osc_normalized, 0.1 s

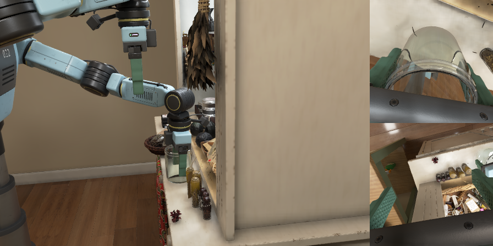R 445 -197 338, 0 0 -100, 0 100 0, 110. L 544 19 30, -6 0 -100, 11 -99 -1, 83. Camera 460 -959 485, 11 95 -31, 99 -12 -4

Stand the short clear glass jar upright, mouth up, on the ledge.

[0.000, 0.000, 0.000, 0.000, 0.000, 0.000, -1.00, -0.003, 0.006, -0.013, 0.000, 0.000, 0.000, -0.34]
